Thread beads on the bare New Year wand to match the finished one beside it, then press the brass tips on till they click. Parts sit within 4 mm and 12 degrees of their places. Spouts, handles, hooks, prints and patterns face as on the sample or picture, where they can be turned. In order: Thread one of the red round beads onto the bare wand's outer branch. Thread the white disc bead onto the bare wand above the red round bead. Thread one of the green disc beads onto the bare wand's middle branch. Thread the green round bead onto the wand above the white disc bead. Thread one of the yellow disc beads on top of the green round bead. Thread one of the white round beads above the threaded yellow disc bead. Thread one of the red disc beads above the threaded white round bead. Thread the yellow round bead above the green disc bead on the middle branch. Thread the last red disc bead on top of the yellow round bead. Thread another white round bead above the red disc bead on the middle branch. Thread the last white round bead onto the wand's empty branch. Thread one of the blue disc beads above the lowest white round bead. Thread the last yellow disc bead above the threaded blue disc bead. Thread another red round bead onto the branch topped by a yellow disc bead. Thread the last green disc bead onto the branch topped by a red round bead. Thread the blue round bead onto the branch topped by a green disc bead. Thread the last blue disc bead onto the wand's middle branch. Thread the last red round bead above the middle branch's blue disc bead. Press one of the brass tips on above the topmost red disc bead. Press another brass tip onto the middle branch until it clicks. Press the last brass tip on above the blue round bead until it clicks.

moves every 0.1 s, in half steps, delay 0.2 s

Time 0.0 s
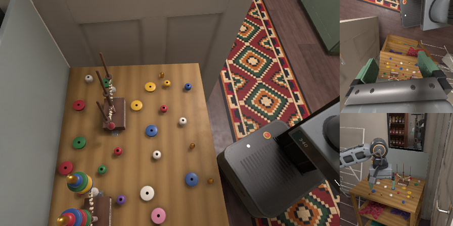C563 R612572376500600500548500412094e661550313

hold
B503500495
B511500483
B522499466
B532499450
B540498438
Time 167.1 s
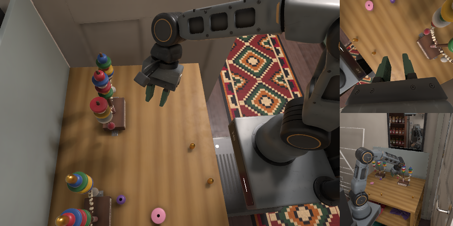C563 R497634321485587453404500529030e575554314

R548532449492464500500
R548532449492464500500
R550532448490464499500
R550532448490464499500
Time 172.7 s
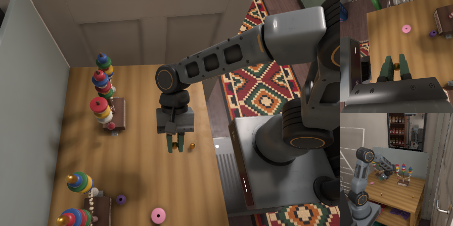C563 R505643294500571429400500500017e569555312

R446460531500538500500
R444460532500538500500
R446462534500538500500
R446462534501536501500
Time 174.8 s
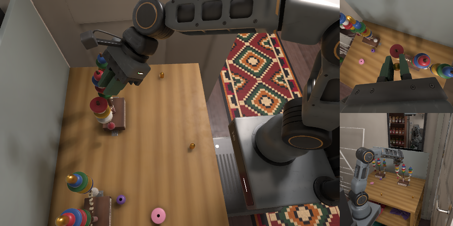C563 R463613319442571459443500582017e570555314

R464502474
R478504485
R488510492
R497514497
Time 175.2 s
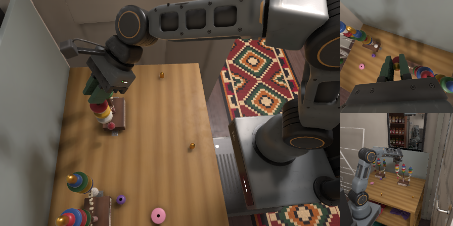C563 R456614313442571459443500582017e564557313

R500518500
R500518500
R500516500
R500510500
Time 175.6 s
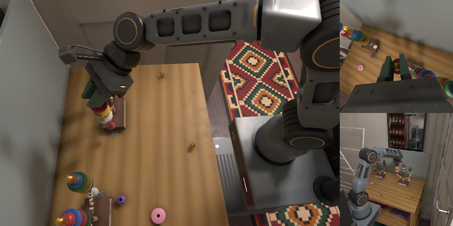C563 R455617313442571459443500582017e563558314

hold
hold
R499516499
R499524499
R499534499
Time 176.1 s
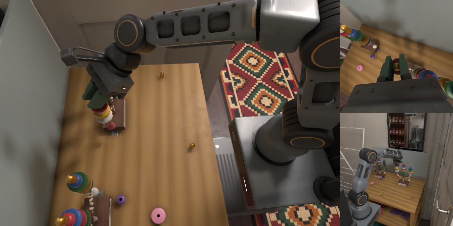C563 R455618313441570459443499582017e563558314

R497542497
R497542497
R497540497
R497530497
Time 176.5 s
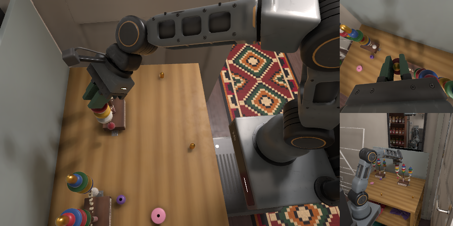C563 R455618313440569459443499582017e563558314

R499518499
R499508499
R499502499
R500498500
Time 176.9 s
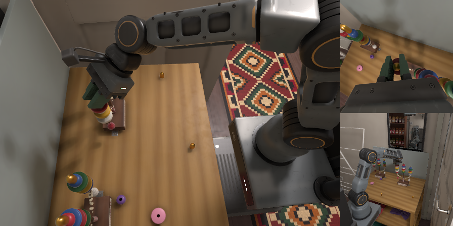C563 R455618313441570459443499582017e563558314

R500494500
hold
hold
R500498500499502499510
R500500500499502499512
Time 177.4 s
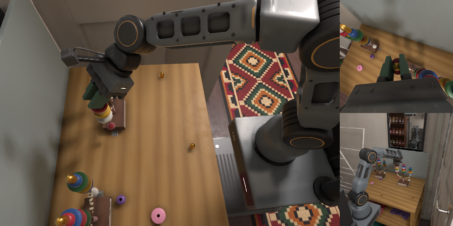C563 R455618313442570459443500582017e563558314

R500502500501500499500
hold
hold
R500502500499500499500
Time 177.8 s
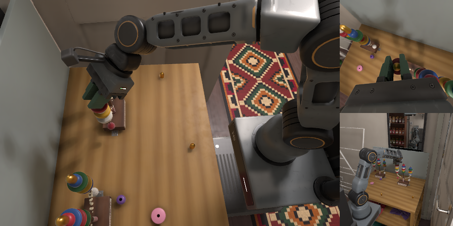C563 R455618313441571460443499582027e563558313

hold
R500500500
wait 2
R516500510
R534500522500498500500
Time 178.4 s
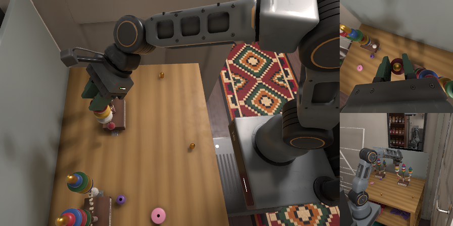C563 R455618313442571460443500582029e563558313

R562504534500492500500
R579514536500484500500
R587528525500474500500
R588540509500464500500
